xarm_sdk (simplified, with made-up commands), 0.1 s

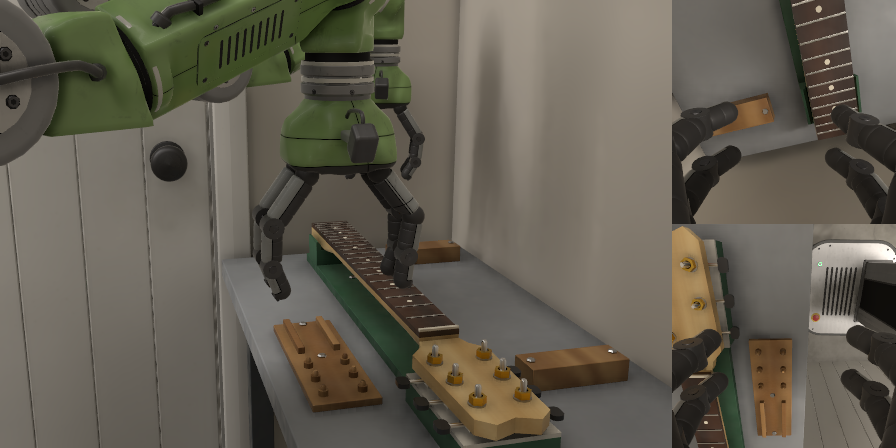R 309 -67 1015, 0 0 -100, -100 -4 0, 89, tips 18 -52 147, 18 53 147, -18 53 147, -18 -53 146. L 482 412 1015, 0 0 -100, -97 26 0, 66, tips 19 41 146, 18 -41 146, -18 -41 146, -18 41 146. Base. Camera 159 -706 1222, 22 94 -24, 97 -23 0
right.set_servo_cartesian([308.6, -66.9, 1014.7, -180.0, 0.0, -87.9])
right.set_gripper_position(601)
right.move_thumb(18.3, -52.5, 146.7)
right.move_index(18.4, 52.7, 146.8)
right.move_middle(-18.4, 52.6, 146.7)
right.move_ring(-18.4, -52.7, 146.5)
left.set_servo_cartesian([482.1, 412.2, 1014.5, -180.0, 0.1, -105.0])
left.set_gripper_position(444)
left.move_thumb(18.6, 40.8, 146.0)
left.move_index(18.4, -41.0, 146.5)
left.move_middle(-18.4, -41.2, 146.3)
left.move_ring(-18.4, 40.9, 146.3)
base.move(0.0, 0.0, 0.0)

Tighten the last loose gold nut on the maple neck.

finish()
